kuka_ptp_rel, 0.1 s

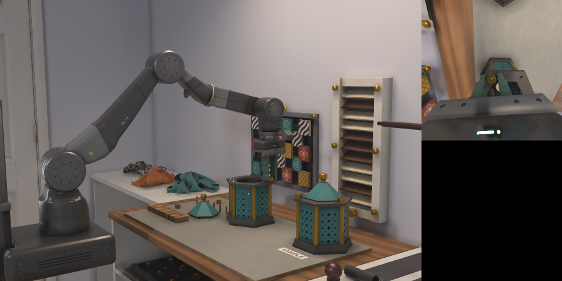R joints 7 55 50 0 76 74, 707 -149 992, 0 0 -100, -99 -16 0, 27. Torso joints 484. Base. Camera -364 -1486 1325, 53 84 -12, 85 -53 -1

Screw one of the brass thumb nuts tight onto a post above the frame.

PTP_REL {A1 -0.04, A2 -0.01, A3 -0.03, A4 0.01, A5 0.01, A6 -12.37}
